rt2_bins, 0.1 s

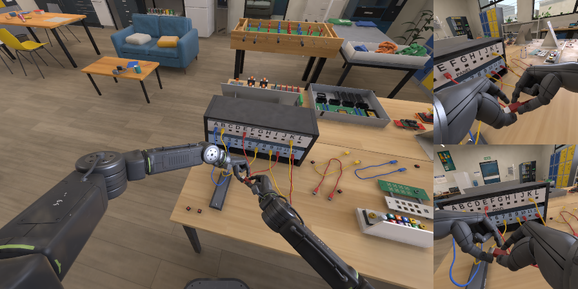R 468 -127 155, 50 57 -65, 76 -65 0, 3, tips 12 28 104, 13 49 106, 6 38 52, -9 35 47, -18 35 42. L 485 -110 156, -40 -37 -84, -69 73 0, 12, tips 13 -22 105, 13 -56 105, 5 -37 58, -9 -35 51, -18 -33 46. Base. Head 0 48. Camera 132 -1 743, 67 0 -75, 0 -100 0

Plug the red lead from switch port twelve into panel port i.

0 128 128 128 128 128 128 255 128 128 128 128 128 128 128 128 128 128 128 128 128 128 128 131 130 133 128 128 128 218 128 128 128 127 128 128 128 128 126 128 127 128 128 128 128 128 128 128 128 128
